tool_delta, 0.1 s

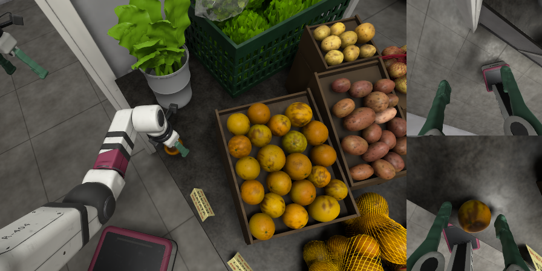R -151 680 324, 9 99 12, 79 0 -61, 88. L -562 466 478, 0 100 0, 98 0 -21, 100. Camera 1477, -6 89 46, 100 7 0

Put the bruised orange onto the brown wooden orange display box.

R499500502500501500460 L499500500
